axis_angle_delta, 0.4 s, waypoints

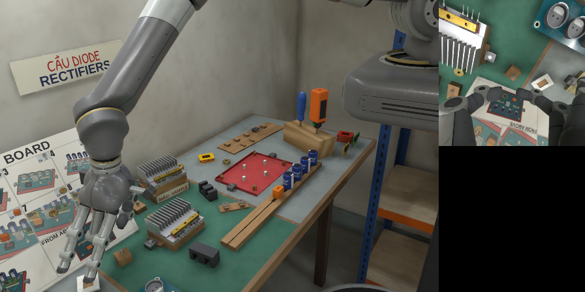R 526 486 77, 13 4 -99, -31 95 0, 23, tips 0 -28 158, 30 125 157, 0 18 160, -30 124 157. Base. Camera -41 796 570, 56 -70 -44, -80 -60 -7

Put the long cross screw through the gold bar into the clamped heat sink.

position: 0.0 -0.1 -0.3; rotation: 0.74 -0.66 -0.14 0.3; gripper: 1.4; thumb: 0.0 0.9 0.0; index: 0.0 0.0 0.0; middle: 0.0 -0.1 0.0; ring: 0.0 0.0 0.0
base: 0.0 0.0 0.0
